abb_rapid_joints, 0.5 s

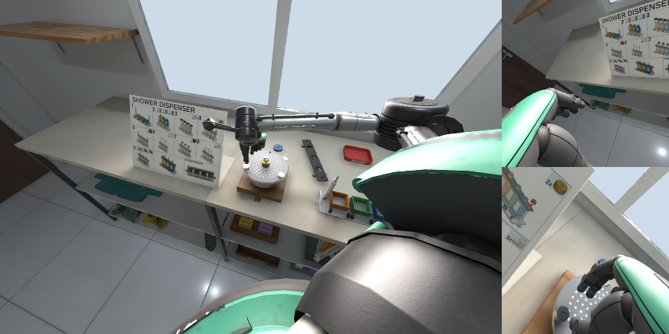R joints 73 64 -82 121 41 -93 101, 458 -273 151, 1 0 -100, 72 -69 1, 34, tips 15 22 124, 24 71 125, 6 71 125, -10 40 66, -22 39 59. L joints 89 66 -52 133 79 -100 60, 380 197 391, 0 0 -100, -100 0 0, 96, tips 15 12 123, 21 -106 124, 4 -106 125, -13 -107 122, -28 -104 102. Torso joints 358. Base. Head -32 45. Camera 82 -43 556, 58 -37 -72, -53 -85 2
T_ROB_R: MoveAbsJ [72.6,63.7,-82.4,120.8,41.0,-92.9,101.1], vmax, fine, tool0;
T_ROB_R: g_MoveTo 33.6;
T_ROB_R: Set_thumb [14.8,22.2,124.1];
T_ROB_R: Set_index [23.7,70.8,125.3];
T_ROB_R: Set_middle [6.0,70.9,125.0];
T_ROB_R: Set_ring [-9.7,40.3,66.1];
T_ROB_R: Set_little [-21.5,39.5,59.5];
T_ROB_L: MoveAbsJ [88.8,66.0,-52.4,132.5,78.8,-100.3,60.4], vmax, fine, tool0;
T_ROB_L: g_MoveTo 96.0;
T_ROB_L: Set_thumb [15.1,12.0,123.1];
T_ROB_L: Set_index [21.1,-105.7,124.2];
T_ROB_L: Set_middle [4.0,-106.2,125.3];
T_ROB_L: Set_ring [-12.5,-106.9,121.6];
T_ROB_L: Set_little [-28.1,-104.4,102.2];
Set_torso [357.7];
Set_base [0.0,0.0,0.0];
Set_head [-31.9,45.0];

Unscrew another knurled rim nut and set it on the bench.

T_ROB_R: MoveAbsJ [68.2,54.7,-83.0,113.4,39.5,-102.1,117.3], vmax, fine, tool0;
T_ROB_R: Set_thumb [15.0,22.3,124.1];
T_ROB_R: Set_index [23.7,69.9,125.1];
T_ROB_R: Set_ring [-9.7,40.4,66.1];
T_ROB_R: Set_little [-21.4,39.5,59.5];
T_ROB_L: MoveAbsJ [88.8,66.0,-52.4,132.6,78.9,-100.3,60.4], vmax, fine, tool0;
